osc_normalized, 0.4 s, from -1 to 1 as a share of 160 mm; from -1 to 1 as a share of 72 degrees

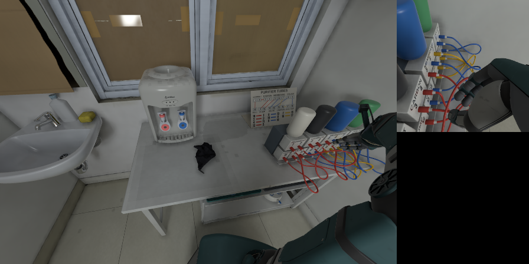R 514 -311 995, 54 25 -81, 8 -96 -25, 16, tips 16 33 123, 21 64 125, 4 65 125. Base. Camera 22 190 1397, 73 15 -66, 20 -98 0

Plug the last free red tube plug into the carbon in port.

[-0.006, 0.004, 0.005, 0.000, 0.000, 0.000, 0.43, 0.000, 0.000, 0.000, 0.000, 0.000, 0.000, 0.000, 0.000, 0.000, 0.000, 0.000, 0.000]
